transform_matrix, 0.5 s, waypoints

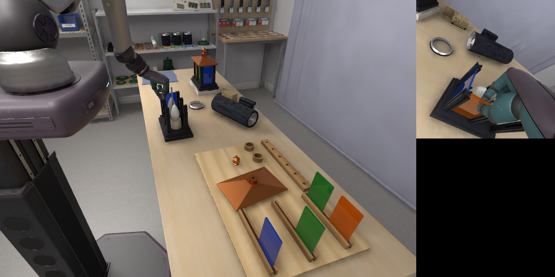R 240 475 153, 5 1 -100, 98 18 5, 0, tips 15 40 125, 16 55 126, 7 45 65, -10 41 58, -22 41 53. Base. Camera 367 -487 578, 7 82 -56, 100 -8 1
matrix: -0.184 0.981 0.054 0.240 0.983 0.184 0.006 0.475 -0.005 0.054 -0.999 0.153; gripper: 0.000; thumb: 0.015 0.040 0.125; index: 0.016 0.055 0.126; middle: 0.007 0.045 0.065; ring: -0.010 0.041 0.058; little: -0.022 0.041 0.053
base: 0.000 0.000 0.000

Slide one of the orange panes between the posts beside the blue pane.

matrix: -0.184 0.981 0.054 0.240 0.983 0.184 0.007 0.475 -0.003 0.054 -0.999 0.146; thumb: 0.015 0.036 0.125; index: 0.016 0.058 0.126; middle: 0.007 0.045 0.064; ring: -0.011 0.042 0.058; little: -0.021 0.041 0.053
